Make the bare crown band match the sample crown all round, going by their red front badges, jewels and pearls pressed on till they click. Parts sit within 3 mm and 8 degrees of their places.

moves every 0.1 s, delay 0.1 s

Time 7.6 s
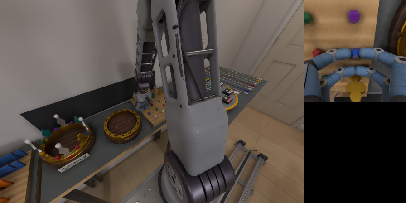C541 R484621375494599508421500439013t518486631i518514630m482507631r482494631e508483319

Ri500490494
Rt500507497i500490495m500489494r500511494
R500499500
R500496500
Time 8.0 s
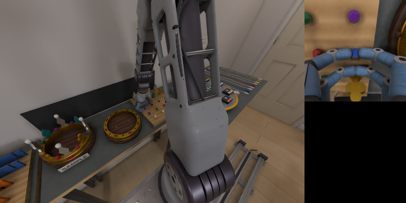C541 R484621375494599508421500439011t518487630i518514630m482506630r482494630e508483319

R500492500i500489495
R499489499
R496484488500503500500
R492480475500506500500
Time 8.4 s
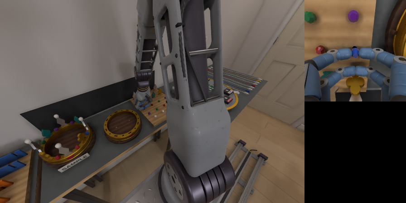C541 R484618374494599508421500439011t518487630i518514630m482506631r482494631e508481317

R488479461500510500500
R486483452499513500500
R488491457499512500500
R492499470500508500500
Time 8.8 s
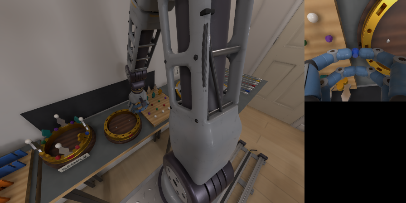C541 R479610357495599509412500452011t518487630i518514630m482506631r482494631e510475301

R496502484500504500500
hold
R499500500499500501500
hold
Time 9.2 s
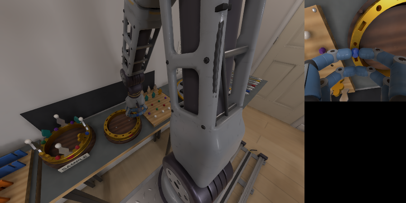C541 R477610351496599510410500457011t518487630i518514630m482506631r482494631e511473296

R500500500
hold
R502502497
R503503494
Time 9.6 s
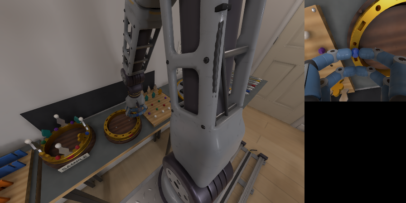C541 R477610351495599509410499457011t518487630i518514630m482506631r482494631e511473296

R502505496
R501506499
R500506500
R500505500
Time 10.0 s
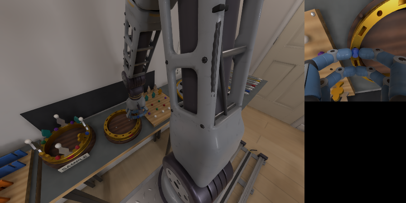C541 R478612349495599509410499457011t518487630i518514630m482506631r482494631e510474297

hold
hold
hold
R500503499
R500505499
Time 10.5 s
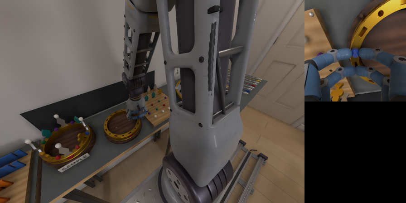C541 R478613349495599509410499457011t518487630i518514630m482506631r482494631e510474298

R500506500
R500506500
hold
hold
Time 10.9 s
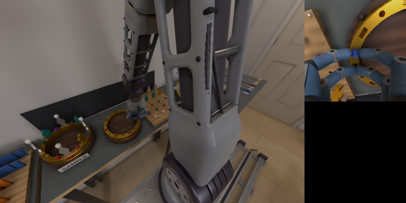C541 R478615349495599509410499457011t518487630i518514629m482506631r482494631e509475299

R500504500
hold
Rt500505498i500492497m500492495r500508495
R500503500t500502499i500497499m500497498r500503498
R500502500t500499500i500500501m500501500r500499500
R500501500i500501500
R500500500t500499500m500501500r500499500
R500498501t500499500i500501500m500501500r500499500
R500495501t500497500i500503500m500503500r500497500
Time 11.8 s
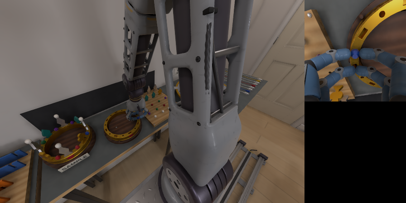C541 R478615349495599509410499457014t518485630i518515629m482507631r482493631e509475299

R500490500t500493501i500508501m500508500r500492500
R501486502t500495501i500507501m500511500r500489500
R506488512500498499500t500498501i500504501
R513492524500496499500t500501500i500500501
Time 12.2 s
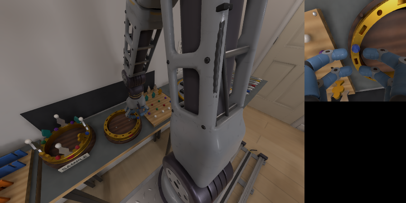C541 R479610350495599509410500457026t518480631i518521630m482515631r482485631e511473296

R520497539500494500500i500498500
R526502549500491500500t500501500i500497500
R529507554500490500500
R528510552500491500500
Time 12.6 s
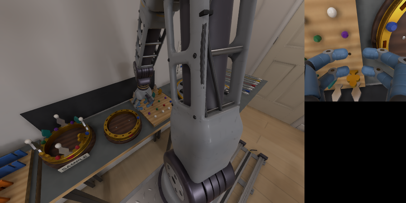C541 R488609368494599508415499447023t518481631i518520631m482519631r482481631e513475304

R523516543501493500500
R516520530501495499500
R508519515501497499500
R503517505
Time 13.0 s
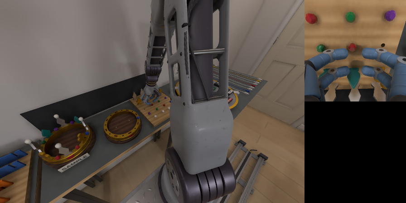C541 R497616384494600507421499439022t518481631i518519631m482519631r482481631e515482320

R500513500
R500509500
R500504500
hold
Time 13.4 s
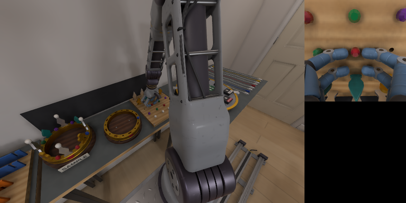C541 R497621385494599508421500439022t518481631i518519631m482519631r482481631e514484324

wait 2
Rt500503500i500497500m500496499r500504499
R499500499t500505500i500495500m500494499r500506499
Ri500495500
Rt500504500i500495500m500495500r500505500
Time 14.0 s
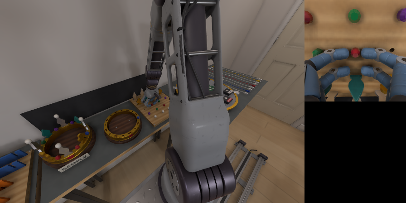C541 R497621385494599508421500439017t518484631i518517631m482516631r482484631e514484324

Rt500498500i500499500m500495500r500505500
Ri500500499m500495500r500505500
Rm500495500r500505500
Rm500495500r500505500
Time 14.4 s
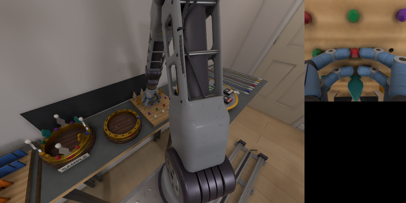C541 R497621384494599508421500439015t518484631i518515631m482510630r482490630e514484324

Rm500495500r500505500
Rt500504499i500497499m500498499r500502499
Rt500507497i500492497m500494496r500506496
Rt500504500i500498501m500497500r500503500
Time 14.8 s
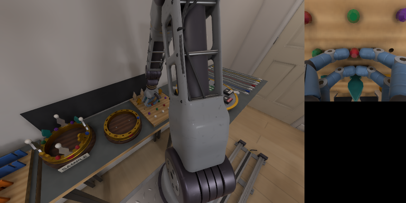C541 R497621384494599508421500439015t518484631i518515630m482507631r482493631e514484324

Rt500502499i500498499m500496498r500504498
Rt500505498i500494497m500493496r500508496
Rt500507496i500489494m500489493r500511493
Ri500490494
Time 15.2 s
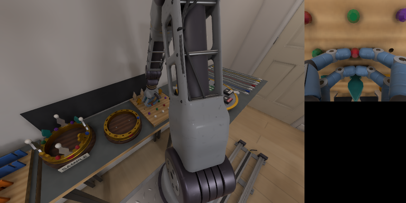C541 R497621384494599508421500439012t518486631i518514630m482506631r482494631e514484324

R500499500t500507496i500489494m500488493r500511493
R500497500
R500494501t500507497
R500491501
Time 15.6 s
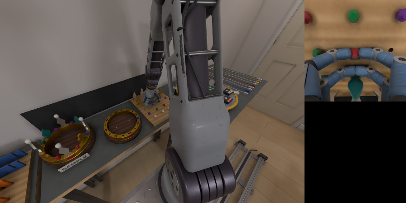C541 R497621384494599508421500439011t518487630i518513630m482506630r482494630e514484324

R499486497500502500500
R497482490500507500500
R495482486500515500500
R494487484500525500500
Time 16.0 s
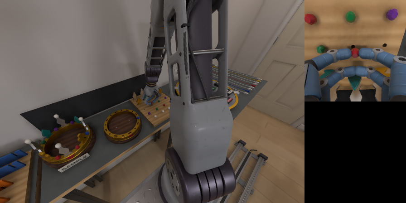C541 R496615383494599509418500443011t518487630i518514630m482506630r482494631e514481319

R494491483499532500500
R494493483499534500500
R494495482500535500500
R494496482500535500500
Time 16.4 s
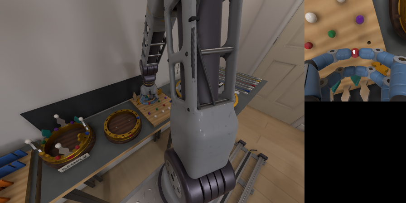C541 R494611376498600510402500482011t518487630i518514630m482506630r482494631e514478311

R494496482500534500500
R494496483500534500500
R494497483500535500500
R494498483500535500500
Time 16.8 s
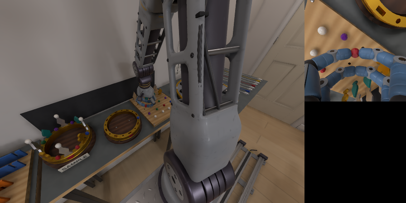C541 R491609368504599510406500533011t518487630i518514630m482506630r482494631e512476305

R493498483500534501500
R494498483499534501500
R494498483499535500500
R494498483500534500500
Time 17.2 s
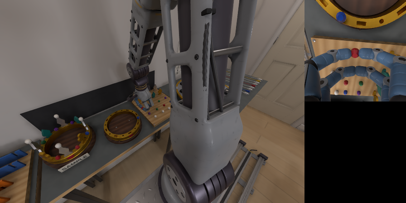C541 R489608360508599507435500576011t518487630i518514630m482506630r482494631e511475301

R494498483500534500500
R494497483500535500500
R494498483500535500500
R495498483499534500500
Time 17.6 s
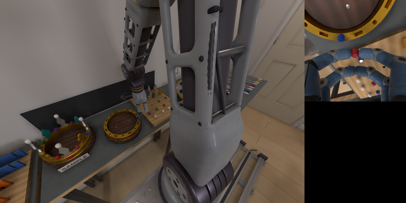C541 R486607353510599502481500598011t518487630i518514630m482506630r482494631e511474298

R495498483499534500500
R494498483500534500500
R494498483500534500500
R495498484500534500500
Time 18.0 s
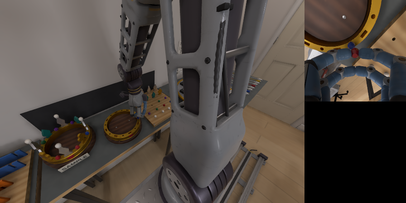C541 R484606345510599496532500595011t518487630i518514630m482506630r482494631e511473295

R495498483500534500500
R495498483500535500500
R495498483500535501500
R494499483499534501500
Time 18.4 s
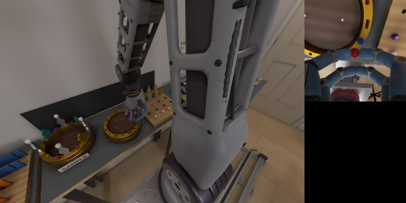C541 R482605338507599492575500566011t518487630i518514630m482506630r482494631e512472292

R494500482499534500500
R494501483500534500500
R495502483500534500500
R495504483500534500500
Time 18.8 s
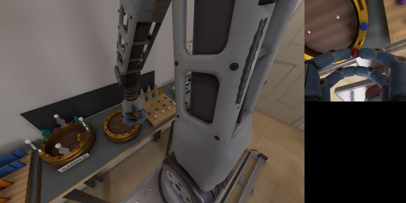C541 R479605330502599490598500521011t518487630i518514630m482506630r482494631e514471288

R495507484500529500500
R496512486500521500500
R497512490499512500500
R499506496
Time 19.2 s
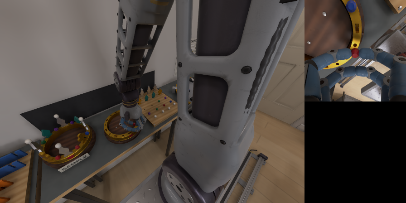C541 R477608323498599490598500478011t518487630i518514630m482506630r482494631e514471286

hold
hold
hold
R500501503
R500502506
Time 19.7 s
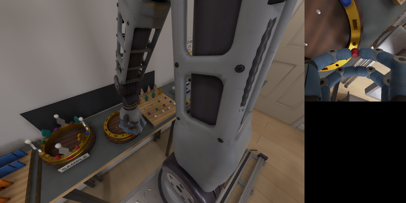C541 R476610322497599489597500475011t518487630i518514630m482506630r482494631e513471287

R500504505501500500500
R500505502
R500506501
R500505500
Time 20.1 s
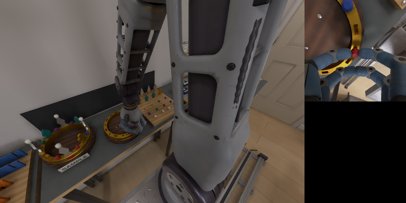C541 R476612324497599490597500475011t518487630i518514630m482506630r482494631e512472289

R500503500
hold
hold
R500503500
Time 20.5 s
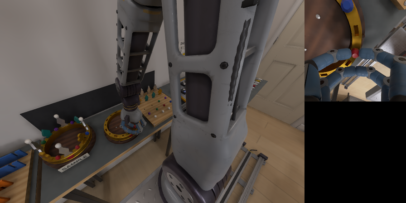C541 R476613324497599490597500475011t518487630i518514630m482506630r482494631e511472290

R500506500
R500506500
R500504500
R500503500
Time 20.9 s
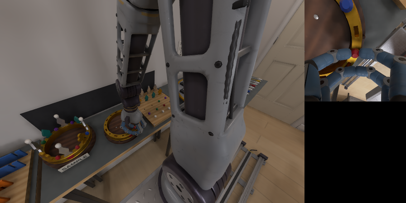C541 R476615324497599490597500475011t518487630i518514630m482506630r482494631e510473292

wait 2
R500501500t500504498i500491495m500491495r500509495
R500500500t500501500i500497499m500497499r500503499
R500499500t500499500i500500501m500501500r500499500
R500498500i500501500
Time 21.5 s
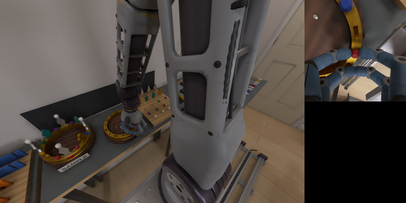C541 R476615324497599490597500475011t518487630i518514630m482506631r482494631e509473292

R500497500t500499500
R500495500i500501499m500501499r500499499
R500490500t500497499i500503499m500503499r500497499
R500486501t500494500i500507500m500508500r500492500
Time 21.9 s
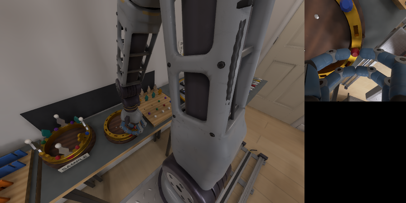C541 R476613324497599490597500475014t518485631i518515630m482507631r482493631e511472291

R503486507500495500500t500495500i500505500m500511500r500489500
R506487514500489500500t500498501i500503501
R508492518499479500500t500501500i500500501m500505500r500495500
R509496519500471500500i500498500
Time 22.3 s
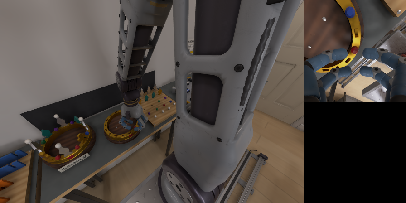C541 R478608327498599490598500482025t518480630i518520630m482517630r482483630e514471287

R508499519500467500500i500498500
R509500519500466500500
R509501520500466499500
R509501519501466499500
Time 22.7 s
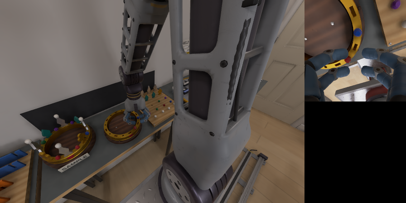C541 R482607335502599489596501529022t518481630i518519630m482518630r482482630e513472292

R508502519501467500500
R508502519500467500500
R508502519500466500500
R509502518500466500500
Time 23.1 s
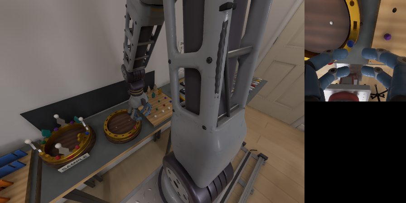C541 R486607344507599492570500572021t518481630i518519630m482518630r482482630e512473296

R509502519501466500500
R509503519501467500500
R509503518500467500500
R509502519500466500500
